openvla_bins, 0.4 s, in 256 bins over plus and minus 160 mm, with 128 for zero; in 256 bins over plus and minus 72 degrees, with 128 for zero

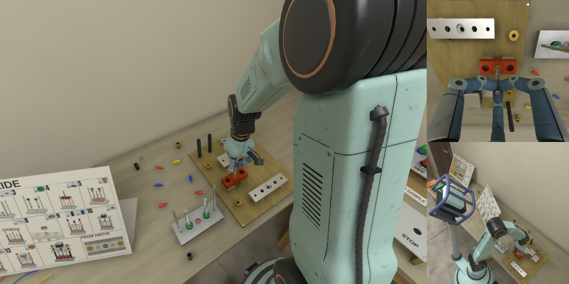R 80 80 703, 1 67 74, -100 5 -4, 2, tips 0 -9 132, 8 5 132, -7 5 132. Base. Camera 696, 0 -67 -74

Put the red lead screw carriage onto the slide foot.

126 114 112 128 128 128 16 128 130 126 126 127 125 130 127 125 128 128 128
